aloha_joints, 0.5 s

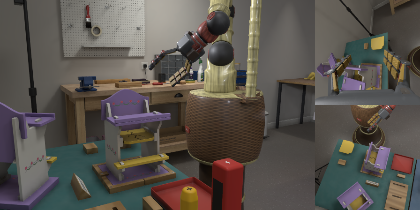R joints -62 -22 56 100 -54 66 -8, 389 244 336, 62 -42 -66, -79 -35 -51, 109. Torso joints 261. Camera 639 1286 419, -21 -96 -19, -98 22 0
[-1.090, -0.382, 0.979, 1.748, -0.948, 1.155, -0.136, 0.82, 0.261]

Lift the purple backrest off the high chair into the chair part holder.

[-0.854, -0.645, 1.018, 1.856, -0.765, 0.629, 0.152, 0.38, 0.261]
